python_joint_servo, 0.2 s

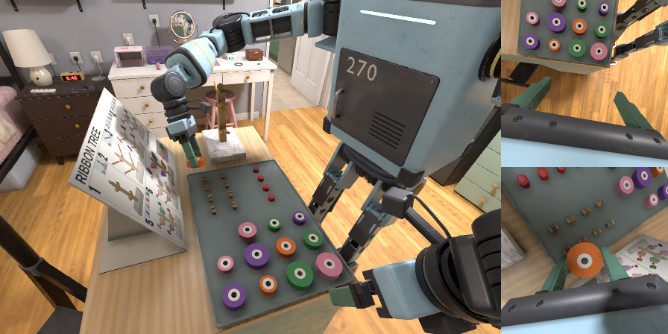R joints 86 40 -96 76 111 -65 52, 501 -197 103, -13 44 -89, 44 83 35, 57. L joints 64 67 -58 107 98 -85 110, 395 316 191, -9 -36 -93, -97 26 0, 110. Torso joints 509. Base. Camera 637 368 530, -39 -68 -62, -88 47 4
right.servo_j([1.494, 0.698, -1.674, 1.319, 1.945, -1.141, 0.903])
right.gripper.move(0.057)
left.servo_j([1.125, 1.166, -1.011, 1.863, 1.703, -1.481, 1.928])
left.gripper.move(0.110)
torso.move(0.509)
base.move(0.000, 0.000, 0.000)

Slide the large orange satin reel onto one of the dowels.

right.servo_j([1.452, 0.840, -1.628, 1.334, 2.059, -1.160, 0.651])
right.gripper.move(0.047)
left.servo_j([1.122, 1.163, -1.014, 1.860, 1.701, -1.480, 1.927])
torso.move(0.510)
